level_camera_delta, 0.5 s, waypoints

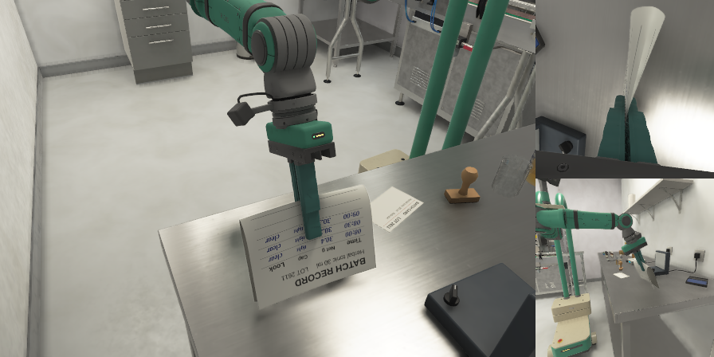R 67 435 448, 16 91 -37, -36 41 84, 2. Camera 1445, 0 60 80, 100 0 0

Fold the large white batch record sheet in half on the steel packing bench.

R501500501500500500498
